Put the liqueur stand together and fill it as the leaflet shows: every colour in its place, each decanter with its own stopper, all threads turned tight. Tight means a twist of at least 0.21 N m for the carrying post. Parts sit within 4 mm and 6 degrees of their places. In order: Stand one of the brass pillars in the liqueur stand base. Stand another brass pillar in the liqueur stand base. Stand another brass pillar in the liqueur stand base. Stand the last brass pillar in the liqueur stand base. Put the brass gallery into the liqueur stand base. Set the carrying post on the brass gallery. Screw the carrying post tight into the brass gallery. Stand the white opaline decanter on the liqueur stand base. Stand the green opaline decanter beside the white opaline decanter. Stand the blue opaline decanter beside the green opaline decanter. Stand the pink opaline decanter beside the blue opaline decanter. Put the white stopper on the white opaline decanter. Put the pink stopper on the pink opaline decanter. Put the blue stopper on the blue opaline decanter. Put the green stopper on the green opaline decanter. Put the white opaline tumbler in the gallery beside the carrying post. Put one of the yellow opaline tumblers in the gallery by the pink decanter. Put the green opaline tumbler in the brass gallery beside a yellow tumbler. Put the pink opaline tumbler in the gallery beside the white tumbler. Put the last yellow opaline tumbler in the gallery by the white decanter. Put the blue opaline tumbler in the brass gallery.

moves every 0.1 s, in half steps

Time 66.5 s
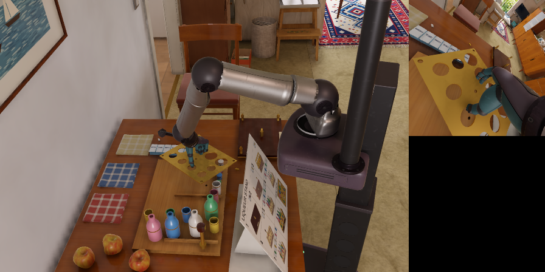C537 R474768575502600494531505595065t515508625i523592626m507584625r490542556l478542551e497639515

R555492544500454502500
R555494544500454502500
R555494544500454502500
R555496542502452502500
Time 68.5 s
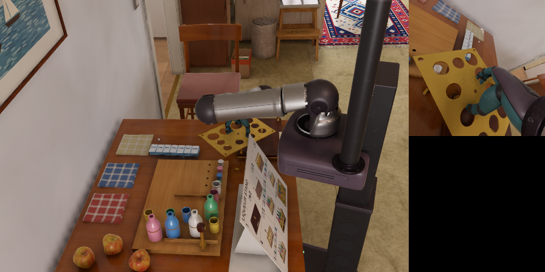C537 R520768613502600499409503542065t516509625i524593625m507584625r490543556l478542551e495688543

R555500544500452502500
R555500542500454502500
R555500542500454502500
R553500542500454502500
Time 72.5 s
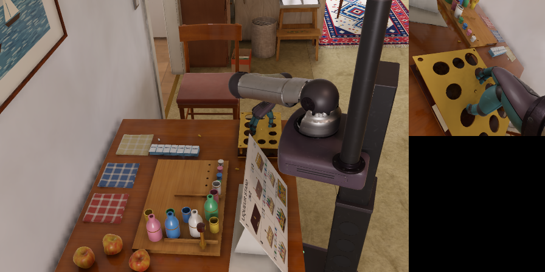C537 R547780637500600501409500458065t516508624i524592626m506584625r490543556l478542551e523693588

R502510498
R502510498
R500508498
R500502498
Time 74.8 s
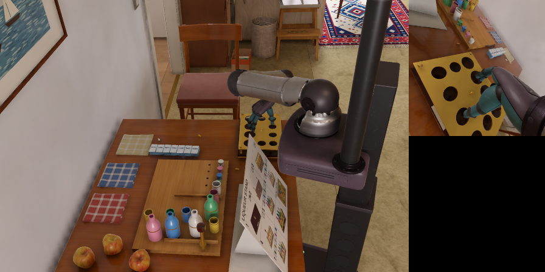C537 R547776636500600501409500458089t515495625i524598626m507599625r490540565l479539557e522690588

Rr500500502l500500502
hold
Rl500500502
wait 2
R498474496t500510500i500489500m500488500
R493448489500502500500e482450497
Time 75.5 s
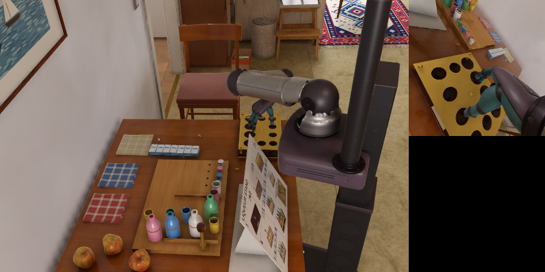C537 R547775636500600501409500458084t516497625i524596626m507596625r490540566l479539559e521690588

R476422474500508500500t499509499i500490499m500488500e467410489
R457414455500514500500t499508499i500490499m500488500e450390470
R439422433500520500500t500509500i500489500m500489500e436398445
R426434416500522500500t500511500i500494500m500495500
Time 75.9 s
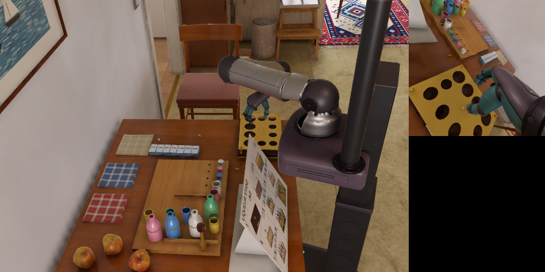C537 R539760628500600501406500467052t515511625i523579625m507578625r490540566l479539559e514673583

R419452403498526500500t500504500i500496500m500497500
R418464399498528500500t500503500e429442388
R418474395498528500500
R420482393500528500500t500505499i500497500m500496499r500500498l500500499
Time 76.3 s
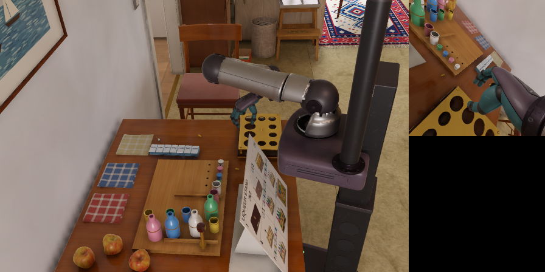C537 R524754611500600501401500483046t515516625i523577625m507577625r490540566l479539559e501662565

R424488390500528500500t500502500i500499500m500499500r499500500l501500500
R427494388500530500500e466450369
R431496386498530500500m500502500r500500501l500500501e475452364
R433498384500528500500e487452361
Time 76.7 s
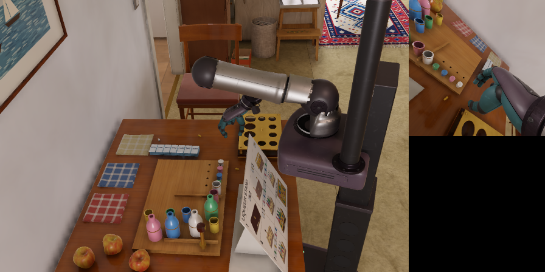C537 R511753591500600501400500501044t515517625i523576625m507576625r490540566l479539560e495652542

R435498383500528502500e499448357
R439498381500528502500e511444354
R443498379500530500500e526444352
R447498377500530500500e540442355
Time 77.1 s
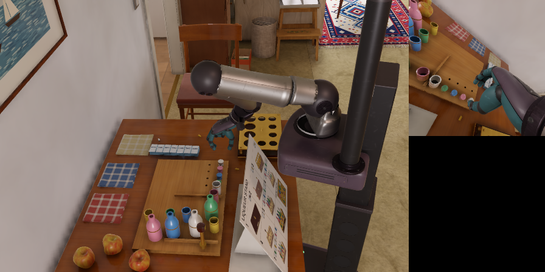C537 R501753573500600501401500516044t515517625i523576625m507576625r490540566l478539560e496643516

R450500376500530500500e552444356
R454500376500528500500e565448361
R458500374500528500500e577452364
R464498373500528500500e588456371
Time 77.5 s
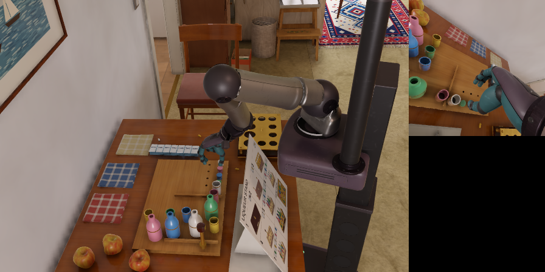C537 R492753548500600501407500536044t515517625i523576625m507576625r490540566l478539560e506633492

R468498371500530500500e598462375
R470498369500530500500e606472382
R472500369500528500500e611484388
R476500368500528500500e617498393
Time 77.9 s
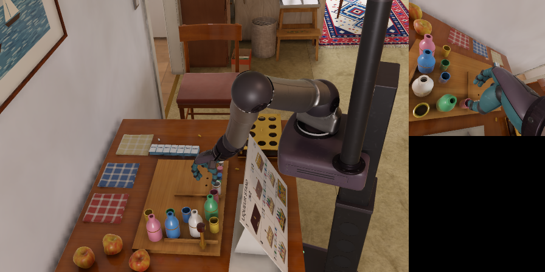C537 R486753525500600501414500552044t515517625i523576625m507576625r490540566l478539560e524628471

R480500368500528500500
R484500368500530500500
R488504369500530500500
R492506371500528500500
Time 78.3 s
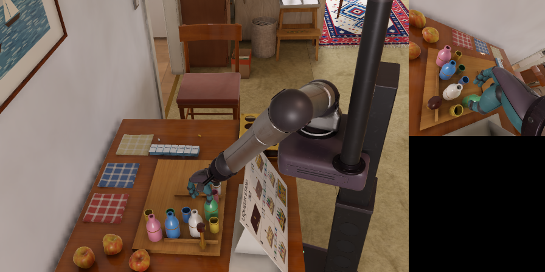C537 R483753505500600500424500565044t515517625i523576625m507576625r490540566l478539560e545631454

R495506383500524500500e597548441
R498508400500520500500
R500514426500516500500
R500518450500512500500
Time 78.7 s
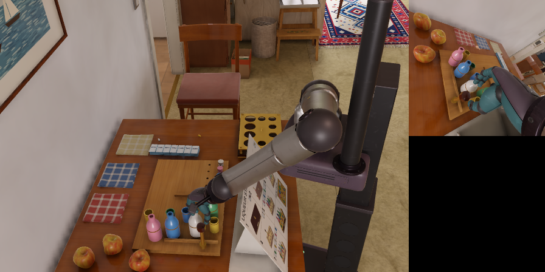C537 R482755485500600501434500575044t515517625i523576625m507576625r490540566l478539560e560639445

R500514474
hold
R500502498
hold
hold
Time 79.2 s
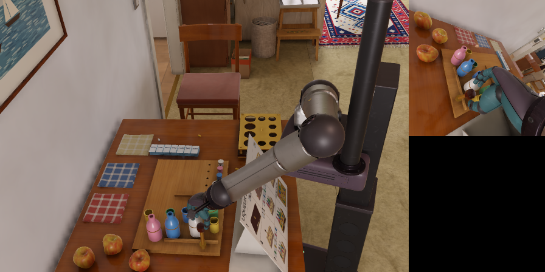C537 R482757482500600501435500576044t515517625i523576625m507576625r490540566l478539560e561642443

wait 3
R502498504
R502500506
hold
R502500504
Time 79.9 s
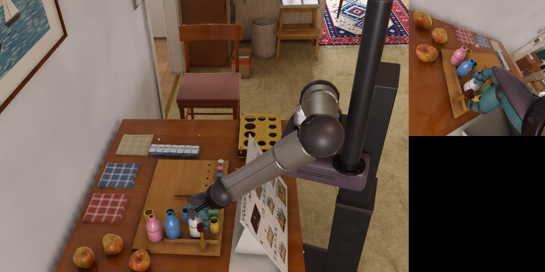C537 R482757483500600500435500576044t515517625i523576625m507576625r490540566l478539560e561642443

hold
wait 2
R502518502t500513500i500489500m500489500
R502536502m500488500
R502542502t500508500i500493500m500492500
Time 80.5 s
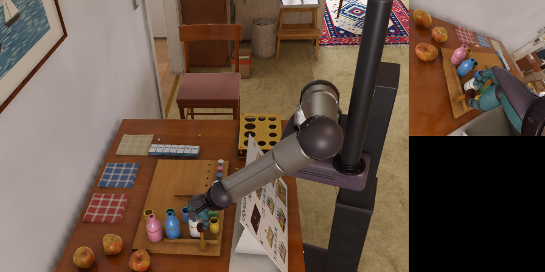C537 R483760483500600500435500576027t515526625i524568625m507568625r490540566l478539560e560644443

R502530502t500506498i500497499m500498499r500500499l500500499
R502518502t501508498i500497499m500498499r500501498l501500498
R502508502t501510497i499496499m499497499r500500497l501500497
Rt501510498i499495499m499496499r500500497
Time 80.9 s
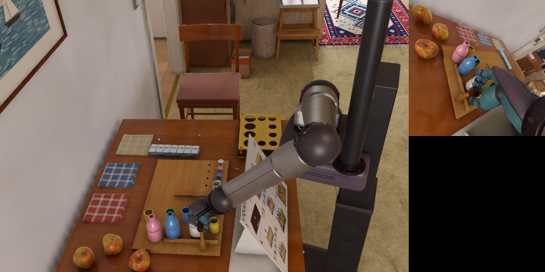C537 R483763483500600501435500576024t515528624i524567625m506567625r490540564l479539558e559647442

Rt501511498m500495499r500500497l500500497
Ri499494499r500500497
Rt501513497i499493499m500494499l500501498
Rt501514496m500494498r500501498l500501498
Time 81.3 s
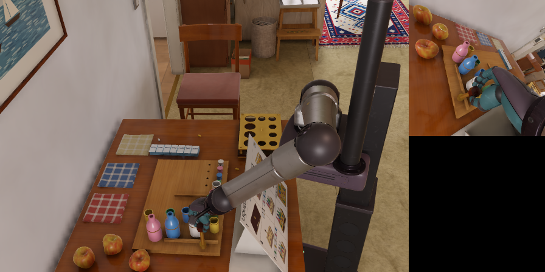C537 R483763483500600500435500576023t515528624i524566625m506566625r490540561l479540555e559647442

R502498502
R502478504t502516495i499492497m500493497r500501498l500501498
R502450506
R505416516500502500500t502517495i499491497m499492497r500501498l500501498
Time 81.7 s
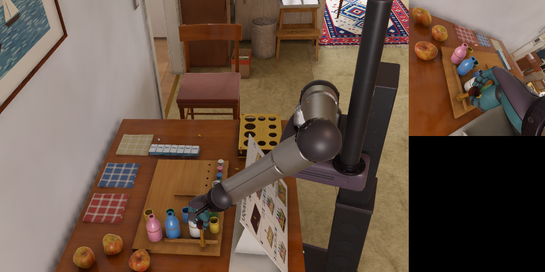C537 R483759483500600500435500576023t515529624i524566625m506566625r490541559l478541553e560645443

R510394529500504500500
R516388551500506500500t502519494r499501498
R522392572500508500500
R529410595500510500500
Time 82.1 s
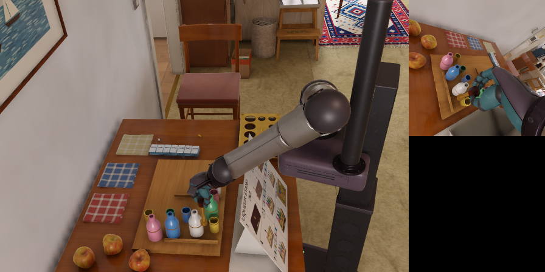C537 R485742490500600500437500578023t515529624i524566625m506566625r490542557l478541551e564629449

R534426609500512500500
R537446619500514500500
R540460624500514500500
R544474628502514500500
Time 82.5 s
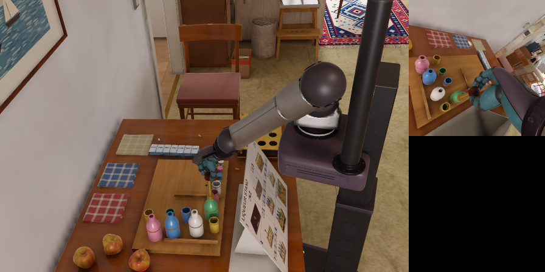C537 R491731510500600500444500583023t515529624i524566625m506566625r490542557l478541551e562617457

R546482628502514500500
R546490628500514500500
R548494628500514500500
R550496630500514500500
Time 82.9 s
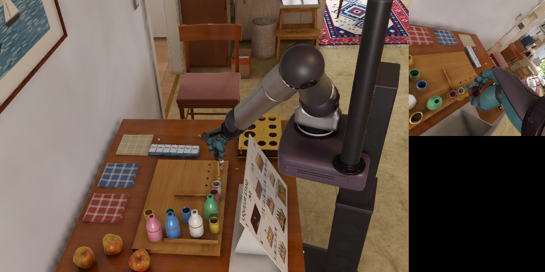C537 R498729532500600500451500587022t515529624i524566625m506566625r490542557l478541551e552610467

R550498628502514500500
R552498628500516500500
R552498627500516500500
R554498627500516500500
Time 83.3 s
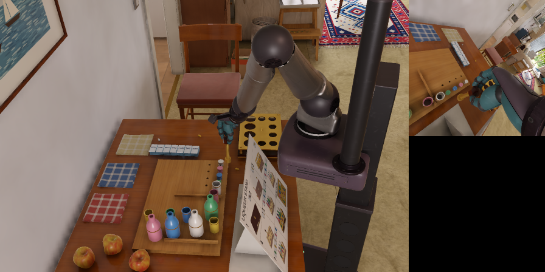C537 R508729558500600500460500592022t515529624i524566625m506566625r490542557l478541551e537605484

R554498627502514500500
R556498625502514500500e442490628
R558498625502514500500e453492633
R560498625500514502500e467494636
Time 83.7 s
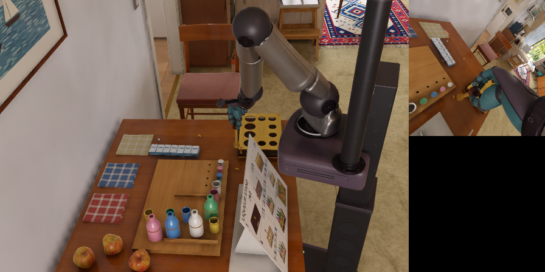C537 R517729579501600500467500595022t515529624i524566625m506566625r490542557l478541551e526602506

R560498625500514502500t501518495i498490498m500491497r500501499e483496637
R562500625500514502500e495498634
R562502623500516500500e504502631
R565506621500516500500
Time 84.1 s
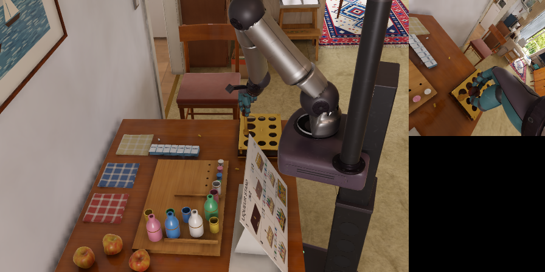C537 R526729598500600500475500597023t515529624i523566625m506566625r490543556l478541551e524601530

R565510621502516500500t501517495i499491497m501492497
R565518619502514500500t501516495m501493497
R563526617502514500500t501515496i499492498
R562540609500514500500t501514496m500494498
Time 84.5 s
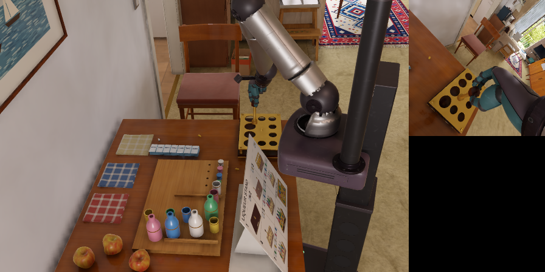C537 R538733622500600500484500599023t515528624i524566625m507566625r490543556l478541551e527605552

R558554601500512500500t501515496
R546566578500510500500e487574593
R534572555t501514496
R520566530502504500500
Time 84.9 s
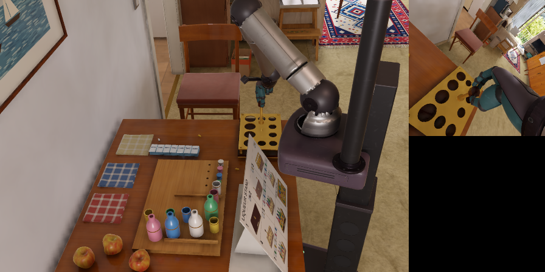C537 R546745636500600499490501599023t515528624i524566625m507567625r490543556l478541551e526616570

R511554515
R506532504
R502514500
hold
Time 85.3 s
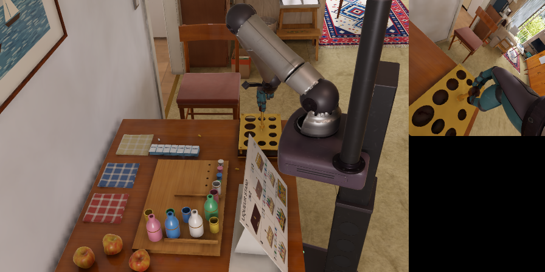C537 R547751637500600500490500600023t515528624i524566625m507567625r490543556l478541551e523624574

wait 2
R502498498
hold
R502498496
R502498496
R502498496
